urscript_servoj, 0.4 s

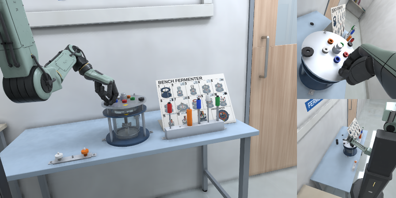R joints -78 2 106 -39 -104 78, 286 381 220, 1 0 -100, 98 -19 1, 0, tips 34 51 144, 30 66 148, 8 74 150, -14 52 68. Torso joints 824. Base. Camera 321 -535 439, 17 95 -24, 98 -20 -8
servoj([-1.3699, 0.0430, 1.8587, -0.6806, -1.8213, 1.3641])
rq_move(255)
set_thumb([0.034, 0.051, 0.144])
set_index([0.030, 0.066, 0.148])
set_middle([0.008, 0.074, 0.150])
set_ring([-0.014, 0.052, 0.068])
set_torso([0.824])
set_base([0.000, 0.000, 0.0000])

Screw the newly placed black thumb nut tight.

servoj([-1.3702, 0.0349, 1.8703, -0.6760, -1.8338, 1.3625])
rq_move(250)
set_thumb([0.025, 0.040, 0.148])
set_index([0.030, 0.076, 0.149])
set_middle([0.007, 0.075, 0.149])
set_ring([-0.014, 0.049, 0.076])
set_base([0.000, 0.000, -0.0002])
